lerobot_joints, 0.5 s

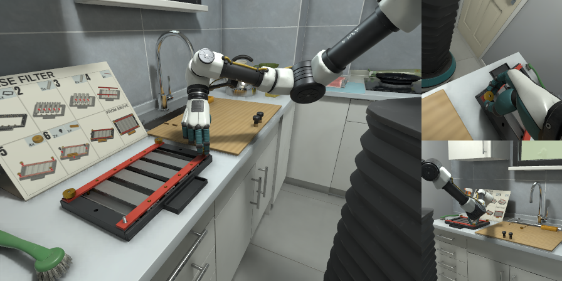R joints 19 40 90 77 -97 -72, 431 -361 48, 0 1 -100, 17 99 1, 21, tips 15 29 124, 24 66 125, 6 65 125, -10 40 66, -21 39 60. Torso joints 356. Base. Camera 489 249 359, -12 -90 -43, -99 14 -2
{"j1.pos": 18.5, "j2.pos": 40.4, "j3.pos": 90.2, "j4.pos": 77.3, "j5.pos": -97.5, "j6.pos": -72.0, "grip.pos": 22, "thumb_x.pos": 14.9, "thumb_y.pos": 28.9, "thumb_z.pos": 124.4, "index_x.pos": 24.1, "index_y.pos": 65.6, "index_z.pos": 125.1, "middle_x.pos": 6.4, "middle_y.pos": 65.0, "middle_z.pos": 125.3, "ring_x.pos": -9.5, "ring_y.pos": 40.4, "ring_z.pos": 65.8, "little_x.pos": -21.2, "little_y.pos": 39.0, "little_z.pos": 59.7, "t1.pos": 356.4, "forward.pos": 0.0, "left.pos": 0.0, "turn_left.pos": 0.0}

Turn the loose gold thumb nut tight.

{"j1.pos": 0.3, "j2.pos": 48.2, "j3.pos": 108.0, "j4.pos": 65.5, "j5.pos": -67.1, "j6.pos": -27.0, "grip.pos": 2, "thumb_x.pos": 17.4, "thumb_y.pos": 47.9, "thumb_z.pos": 118.5, "index_x.pos": 22.2, "index_y.pos": 56.2, "index_z.pos": 122.3, "middle_x.pos": 5.5, "middle_y.pos": 54.8, "middle_z.pos": 121.5, "ring_x.pos": -9.5, "ring_y.pos": 40.4, "ring_z.pos": 62.8, "little_x.pos": -20.3, "little_y.pos": 39.0, "little_z.pos": 56.7, "t1.pos": 356.4, "forward.pos": 0.0, "left.pos": 0.0, "turn_left.pos": 0.0}
